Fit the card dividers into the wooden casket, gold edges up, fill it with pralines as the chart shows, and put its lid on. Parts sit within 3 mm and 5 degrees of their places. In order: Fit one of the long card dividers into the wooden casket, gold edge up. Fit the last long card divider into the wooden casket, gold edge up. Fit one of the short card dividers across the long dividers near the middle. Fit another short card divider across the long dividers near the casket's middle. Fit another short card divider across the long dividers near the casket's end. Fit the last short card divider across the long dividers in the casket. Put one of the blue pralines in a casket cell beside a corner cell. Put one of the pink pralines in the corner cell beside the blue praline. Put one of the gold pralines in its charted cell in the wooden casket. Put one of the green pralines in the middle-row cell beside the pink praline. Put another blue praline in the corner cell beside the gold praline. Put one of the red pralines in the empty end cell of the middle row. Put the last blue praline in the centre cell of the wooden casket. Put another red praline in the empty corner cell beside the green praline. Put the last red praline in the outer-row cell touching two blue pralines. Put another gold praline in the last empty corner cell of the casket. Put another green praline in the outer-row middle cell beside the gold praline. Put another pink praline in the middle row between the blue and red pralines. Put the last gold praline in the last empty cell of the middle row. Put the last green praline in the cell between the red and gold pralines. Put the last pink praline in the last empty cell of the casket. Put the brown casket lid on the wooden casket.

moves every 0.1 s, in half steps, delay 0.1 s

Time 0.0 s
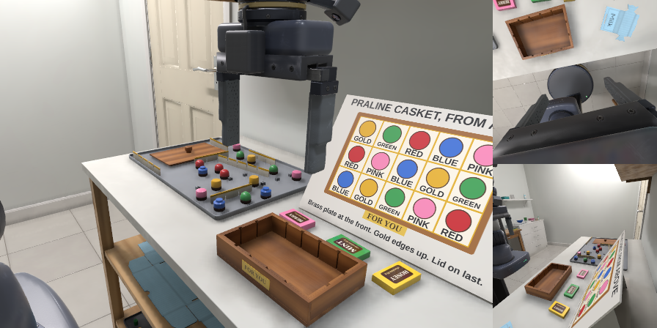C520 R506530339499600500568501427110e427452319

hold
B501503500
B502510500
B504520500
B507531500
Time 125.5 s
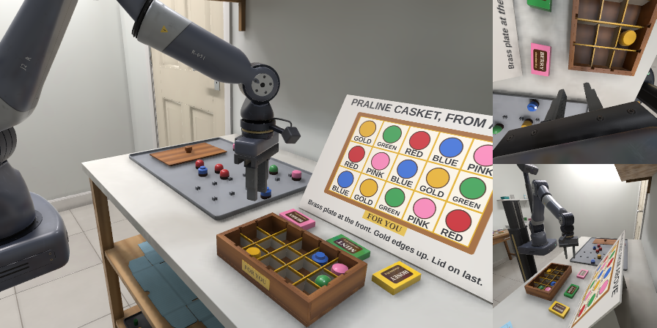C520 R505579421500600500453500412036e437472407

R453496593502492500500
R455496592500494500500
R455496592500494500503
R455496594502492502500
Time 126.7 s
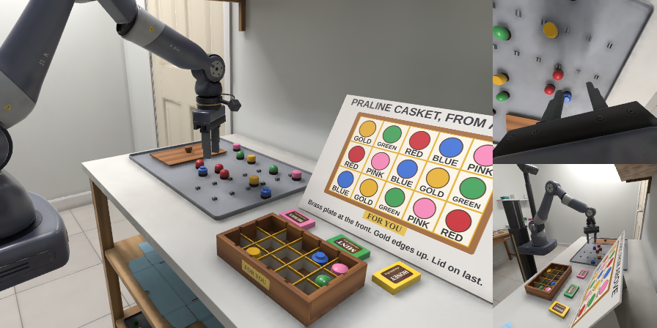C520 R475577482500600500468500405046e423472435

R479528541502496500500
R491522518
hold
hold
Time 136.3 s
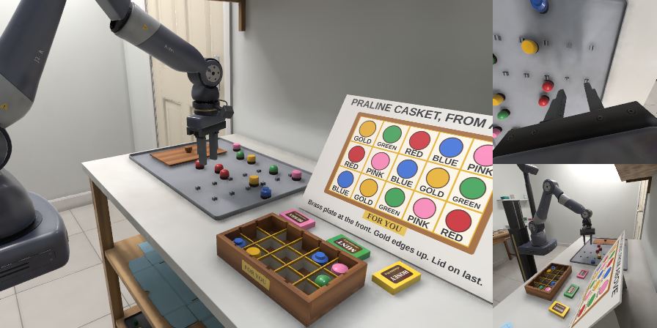C520 R474579474500600499449500414038e422470431

R469498602500508500500
R468498600500508500500
R470500596502508500503
R478514574502506500500
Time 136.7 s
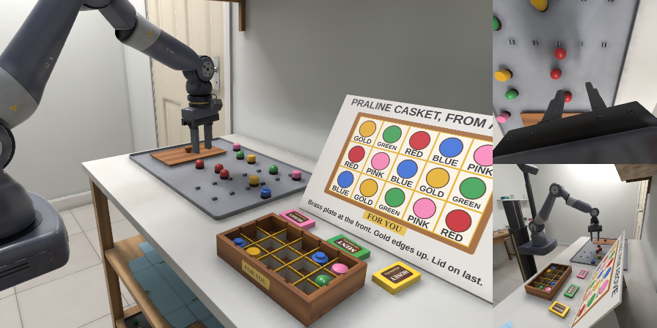C520 R467579497500600499443499418043e420476443

R486528545502504502500
R494522520
hold
hold
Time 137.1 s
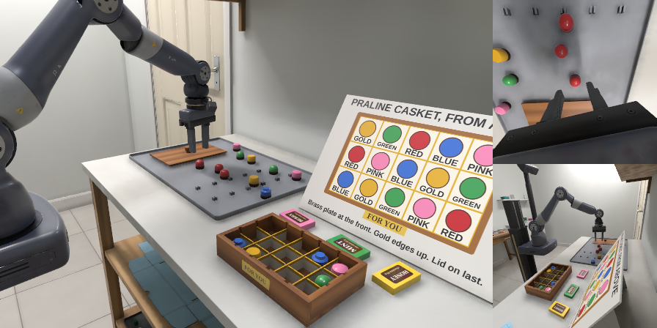C520 R464583509500600499440499420046e421481450

hold
R500498498
hold
R499498496
hold
R501496496
hold
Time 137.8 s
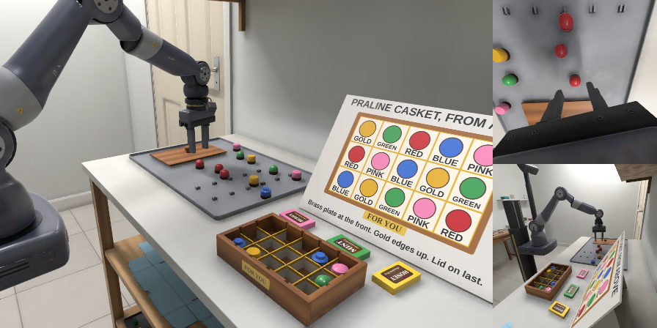C520 R464583509500600500440500420046e421481450

R500498498
hold
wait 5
R499524496500500500491
R497550496
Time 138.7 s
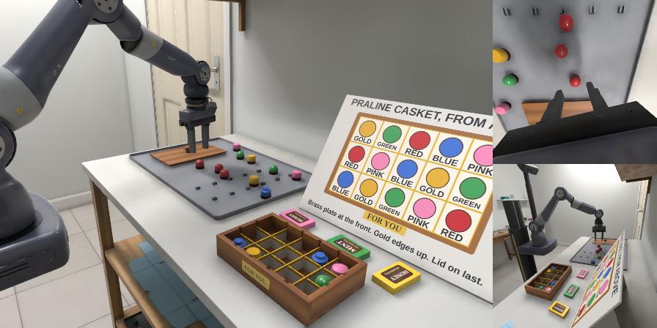C520 R464583508500600500440500420046e421481450

R497554496
R500540498
R500520498
hold
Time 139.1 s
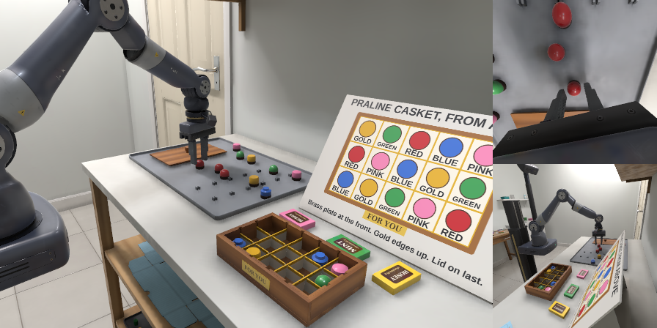C520 R464593508500600500440499420037e423485453

hold
R500498498500500500487
hold
hold
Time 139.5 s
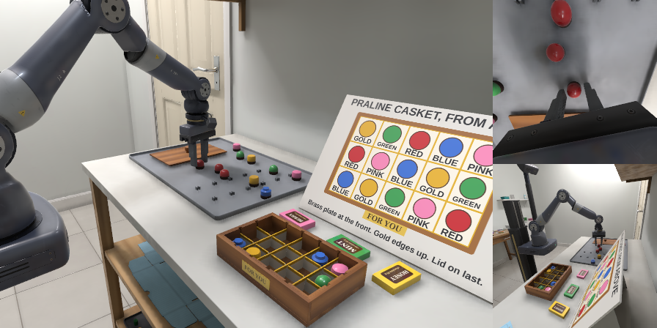C520 R464594508500600500440500420035e423486453

hold
hold
R500498498500500500496
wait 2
R501466494
R505438483
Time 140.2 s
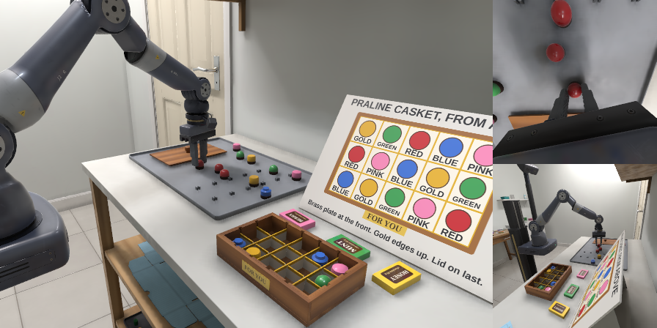C520 R464594508499600499440499420027e423486453

R517442452502502500500
R527466421500502500500
R535480406500502500500
R534488402
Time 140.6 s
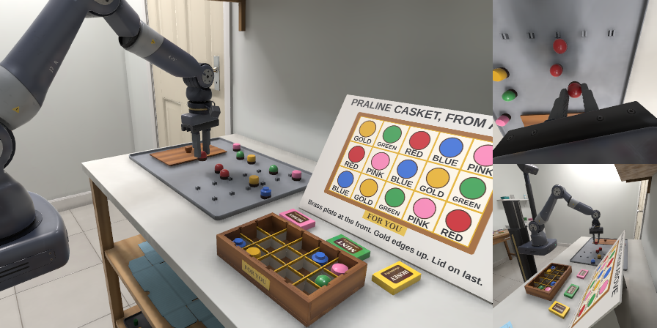C520 R468583496500600500439500420027e422478445

R536492401498502500500
R538492401
R536494401500502498500
R535494399500502498500
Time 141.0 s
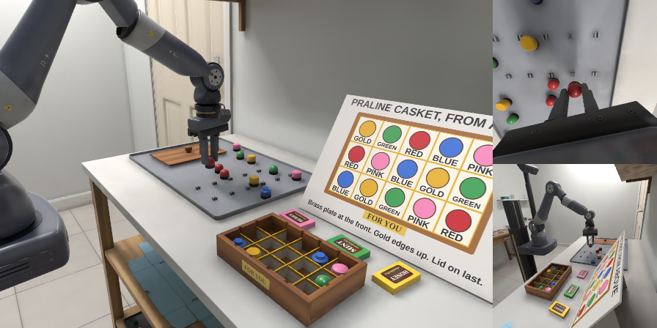C520 R476582475500600500438500421027e424472434

R535492399498502500500
R536492401498502500500
R536492403
R534494404500502500500
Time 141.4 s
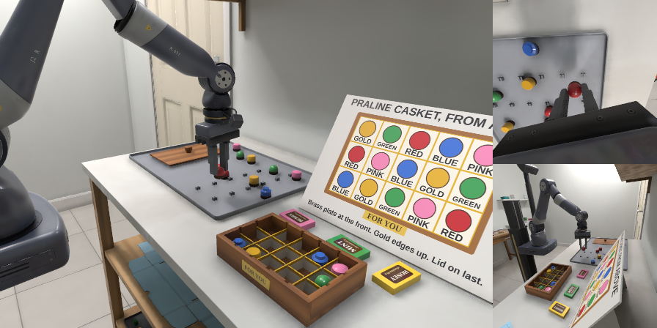C520 R484581453500600500437500422027e426469423

R534494402500504500500
R536492401
R536492401498502498500
R536494401
